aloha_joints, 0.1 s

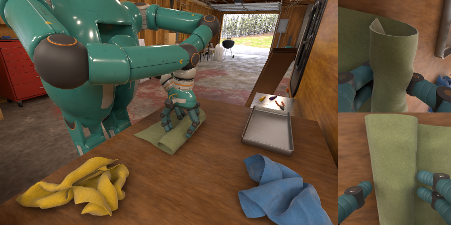R joints 71 33 -66 97 72 -92 -105, 412 -44 838, -4 0 -100, -100 -1 4, 57, tips 0 -37 146, 12 36 147, -12 36 146. L joints 89 35 -111 125 -157 86 129, 415 77 831, 70 1 -71, 71 1 70, 3, tips 0 9 143, 12 -9 145, -12 -13 146. Torso joints 484. Base. Camera 655 -511 1138, -47 78 -41, 85 53 3
[1.552, 0.616, -1.941, 2.186, -2.748, 1.493, 2.254, 0.03, 0.000, 0.009, 0.143, 0.012, -0.009, 0.145, -0.012, -0.013, 0.146, 1.240, 0.572, -1.159, 1.689, 1.260, -1.599, -1.841, 0.45, 0.000, -0.037, 0.146, 0.012, 0.036, 0.147, -0.012, 0.036, 0.146, 0.484, 0.000, 0.000, 0.000]

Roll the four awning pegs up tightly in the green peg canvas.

[1.552, 0.617, -1.940, 2.187, -2.748, 1.492, 2.255, 0.00, 0.000, 0.000, 0.139, 0.012, -0.002, 0.142, -0.012, -0.003, 0.142, 1.254, 0.529, -1.134, 1.529, 1.392, -1.645, -1.954, 0.45, 0.000, -0.037, 0.146, 0.012, 0.037, 0.147, -0.012, 0.036, 0.146, 0.484, 0.000, 0.000, 0.000]
